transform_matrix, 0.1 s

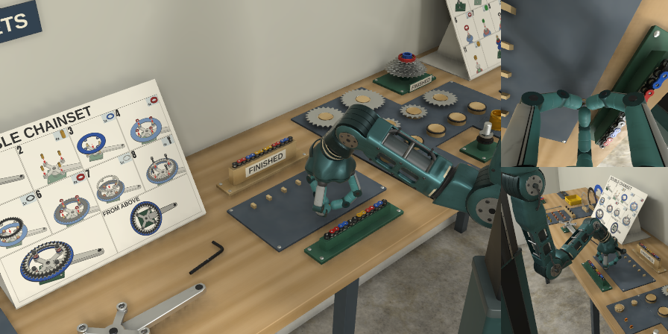R 251 321 21, 0 0 -100, -80 -60 0, 8, tips 0 -13 135, 10 6 135, -10 6 135. Base. Camera -808 364 843, 82 9 -56, 9 -100 -3
matrix: 0.601 -0.799 -0.001 0.251 -0.799 -0.601 -0.002 0.321 0.001 0.002 -1.000 0.021; gripper: 0.008; thumb: 0.000 -0.013 0.135; index: 0.010 0.006 0.135; middle: -0.010 0.006 0.135
base: 0.000 0.000 0.000

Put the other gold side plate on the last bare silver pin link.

matrix: 0.700 -0.714 0.000 0.221 -0.714 -0.700 -0.002 0.292 0.001 0.002 -1.000 0.035; gripper: 0.004; thumb: 0.000 -0.014 0.136; index: 0.011 0.007 0.136; middle: -0.008 0.004 0.136
